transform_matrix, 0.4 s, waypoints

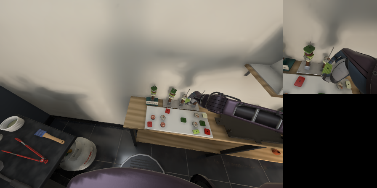R 479 -220 176, 15 31 -94, 93 -37 2, 21, tips 13 16 104, 13 61 105, 6 38 53, -8 35 47, -18 35 43. Base. Head 8 52. Camera 125 7 647, 61 9 -79, 14 -99 0
matrix: 0.337 0.930 0.146 0.479 0.878 -0.366 0.309 -0.220 0.340 0.024 -0.940 0.176; gripper: 0.021; thumb: 0.013 0.016 0.104; index: 0.013 0.061 0.105; middle: 0.006 0.038 0.053; ring: -0.008 0.035 0.047; little: -0.018 0.035 0.043
base: 0.000 0.000 0.000
head: 0.140 0.906

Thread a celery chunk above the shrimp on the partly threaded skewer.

matrix: 0.525 0.825 0.210 0.535 0.781 -0.565 0.267 -0.259 0.338 0.024 -0.941 0.222; gripper: 0.006; thumb: 0.013 0.026 0.103; index: 0.014 0.052 0.104; little: -0.018 0.034 0.044
